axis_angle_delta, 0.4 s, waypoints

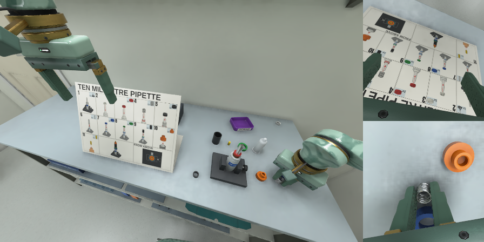R 386 -336 21, -1 0 -100, 71 71 -1, 19. L 413 261 320, 0 0 -100, 1 100 0, 110. Base. Camera 186 8 485, 71 7 -70, 10 -99 0

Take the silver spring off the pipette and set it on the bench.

right position: 0.0 0.1 -0.3; rotation: -0.03 -0.98 -0.20 0.1; gripper: 0.0
left position: 0.0 0.0 0.0
base: 0.0 0.0 0.0
